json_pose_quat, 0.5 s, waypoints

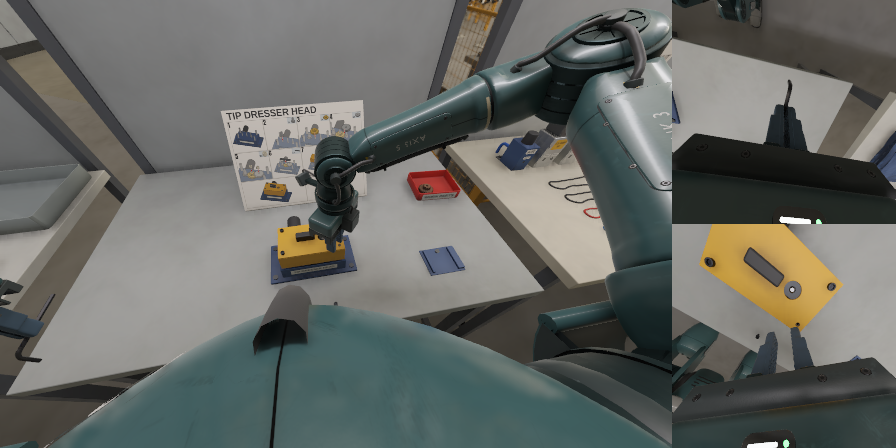R 393 -61 988, 0 0 -100, 77 -64 0, 20. L 276 422 1048, 0 0 -100, -1 100 0, 4. Base. Head -10 50. Camera 105 -13 1399, 63 -11 -77, -17 -99 0
{"right": {"position": [0.393, -0.061, 0.988], "rotation": [0.001, -0.906, -0.424, -0.002], "gripper": 0.020}, "left": {"position": [0.276, 0.422, 1.048], "rotation": [0.002, 0.003, -1.000, 0.002], "gripper": 0.004}, "base": [0.000, 0.000, 0.000], "head": [-0.173, 0.873]}

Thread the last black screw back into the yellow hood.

{"right": {"position": [0.349, -0.053, 0.988], "rotation": [0.001, -0.526, -0.850, -0.002]}, "left": {"rotation": [0.002, 0.005, -1.000, 0.001], "gripper": 0.000}, "base": [0.000, 0.000, -0.001], "head": [-0.175, 0.872]}
